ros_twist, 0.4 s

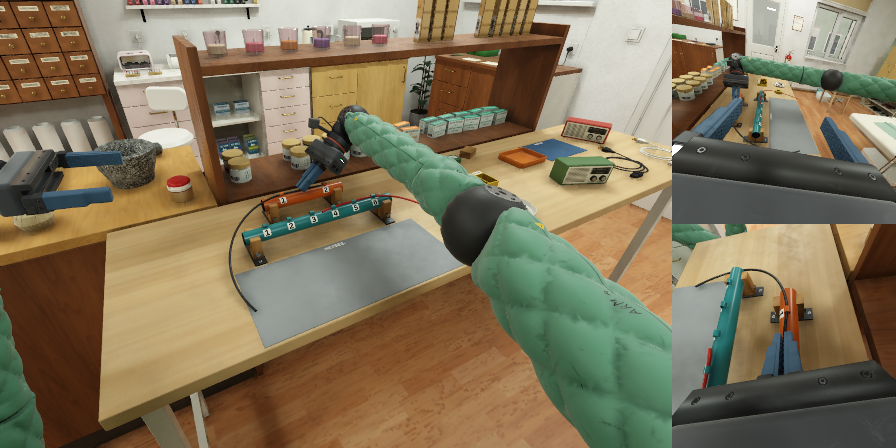R 863 342 929, -62 47 -63, 60 80 1, 3. L 490 497 1111, 61 -79 -7, -79 -61 -5, 110. Camera 147 33 1340, 79 24 -57, 29 -96 0

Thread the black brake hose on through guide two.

right_twist: {linear: {x: -0.011, y: 0.009, z: 0.001}, angular: {x: -0.01, y: -0.01, z: 0.00}}
right_gripper: {position: 0.000}
left_twist: {linear: {x: 0.000, y: 0.000, z: 0.000}, angular: {x: 0.00, y: 0.00, z: 0.00}}
left_gripper: {position: 0.110}
